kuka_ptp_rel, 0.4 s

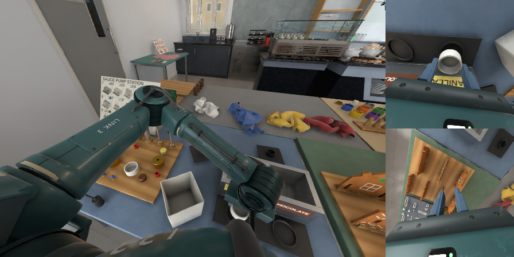R joints 129 69 -103 81 -80 115 -117, 424 -471 352, 1 0 -100, 77 64 0, 24. L joints 91 1 -106 112 74 -78 102, 309 -70 72, 19 -3 -98, 22 98 1, 54. Torso joints 358. Base. Camera 111 26 518, 74 24 -63, 30 -95 0

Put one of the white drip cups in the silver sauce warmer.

R: PTP_REL {A1 -0.01, A2 -0.03, A3 0.00, A4 -0.05, A5 0.00, A6 0.00, A7 -0.02}
L: PTP_REL {A1 -0.39, A2 0.24, A3 -0.32, A4 0.14, A5 -0.35, A6 0.30, A7 0.03}
L: GRIP(44.4)
